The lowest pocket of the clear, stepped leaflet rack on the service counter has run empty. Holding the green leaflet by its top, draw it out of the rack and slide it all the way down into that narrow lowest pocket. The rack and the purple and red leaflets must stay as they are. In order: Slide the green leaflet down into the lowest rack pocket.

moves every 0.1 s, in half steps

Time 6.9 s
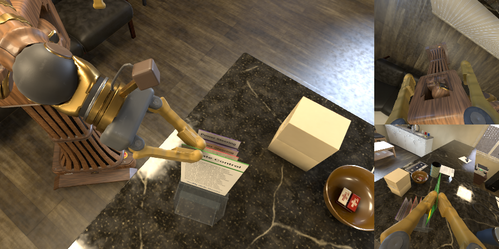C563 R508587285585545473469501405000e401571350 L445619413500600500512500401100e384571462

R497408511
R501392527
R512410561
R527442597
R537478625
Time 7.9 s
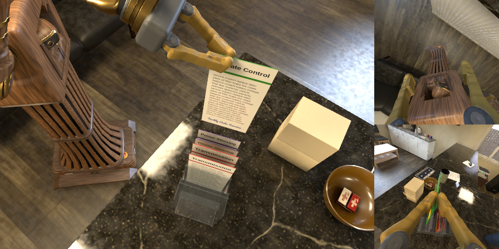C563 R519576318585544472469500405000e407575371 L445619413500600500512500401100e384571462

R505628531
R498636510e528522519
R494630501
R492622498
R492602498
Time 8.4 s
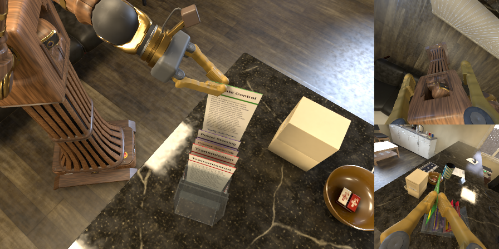C563 R521602322585544473469500405000e404575376 L445619413500600500512500401100e384571462

R491582496
R491554496501500502500
hold
hold
hold
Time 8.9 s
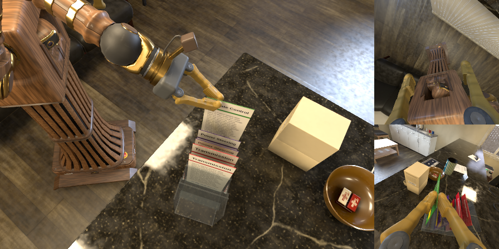C563 R521612321585545473469500405000e403573371 L445619413500600500512500401100e384571462

hold
hold
R493502499500502500500
R493504499499504498500
R493508499
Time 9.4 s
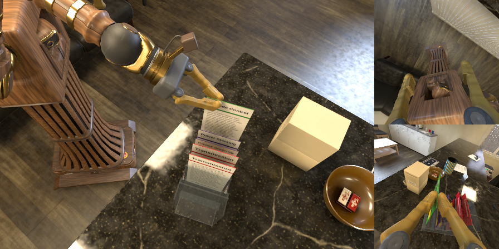C563 R521613321585545472469500405000e403573372 L445619413500600500512500401100e384571462

R492512498
R491514496500502500500
R493516495
R494516497
R495518498
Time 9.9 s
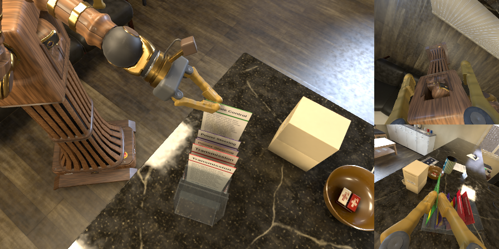C563 R521616321584545471468500405000e403573371 L445619413500600500512500401100e384571462

R492514498
hold
hold
hold
hold
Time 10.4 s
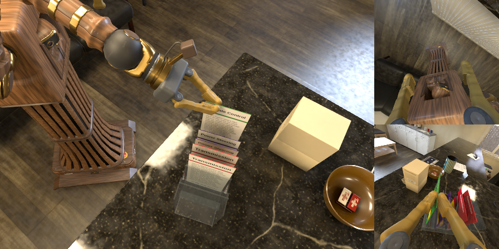C563 R521617322584545471468500405000e402572369 L445619413500600500512500401100e384571462

hold
R494526497
R494556497498500501500
R494586497496500502500
R495596498495500503500
R496596502494500501500
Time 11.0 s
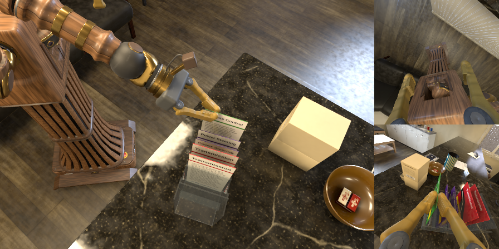C563 R521628322584545470468497405000e402571354 L445619413500600500512500401100e384571462

R497590506e560548409
R497570506496500500500e560548443
R496548505e557540472
R496528500e550532496
Re546524510
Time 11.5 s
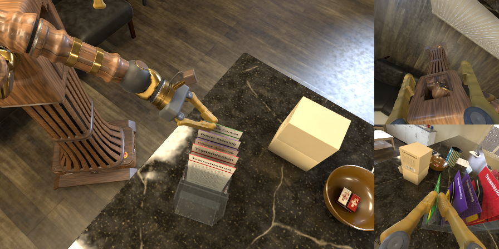C563 R522641323584545469468495405000e405576338 L445619413500600500512500401100e384571462

hold
hold
hold
hold
R494500497500500500510
R494500497500500500506
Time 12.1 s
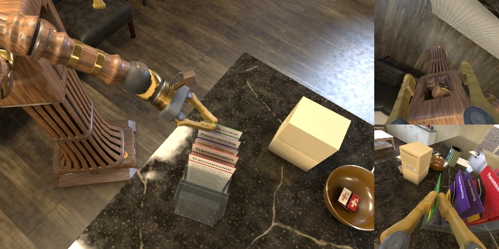C563 R522642323584545469468495405000e405576337 L445619413500600500512500401100e384571462

hold
hold
R485490501
R470476507
R451456515
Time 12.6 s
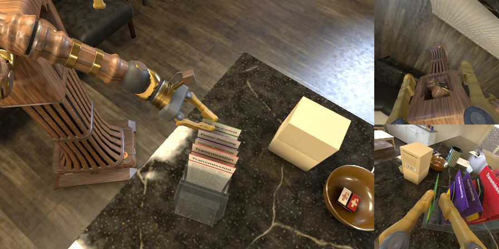C563 R521641323584545469468495405012e404575338 L445619413500600500512500401100e384571462

R434438521
R424424527500502500528
R418418530
R421422526e463474644
R428432522499502503500
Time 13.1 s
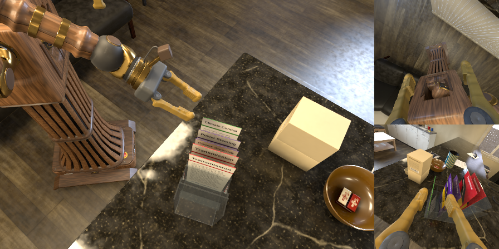C563 R507627329584545469468495405040e388567350 L445619413500600500512500401100e384571462

R443448517
Re530522638
Re543524590
R489490497
hold
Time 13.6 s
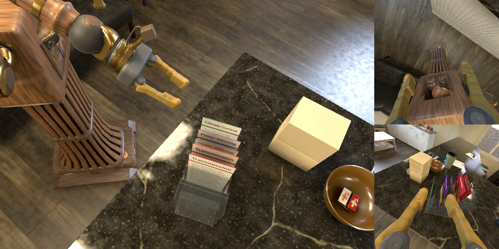C563 R501619331583546469468494406040e383566373 L445619413500600500512500401100e384571462

hold
hold
hold
hold
hold
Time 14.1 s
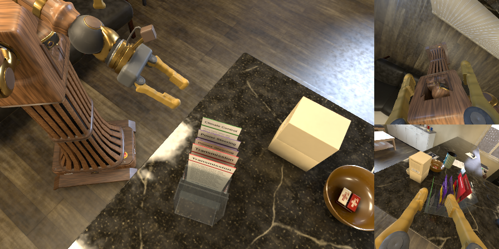C563 R501619331583546468467494406040e384567374 L445619413500600500512500401100e384571462

hold
hold
hold
hold
hold
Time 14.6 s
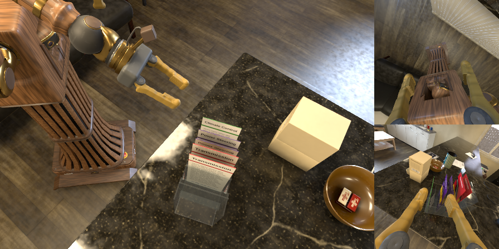C563 R501619331583546468467494406040e384567374 L445619413500600500512500401100e384571462

done
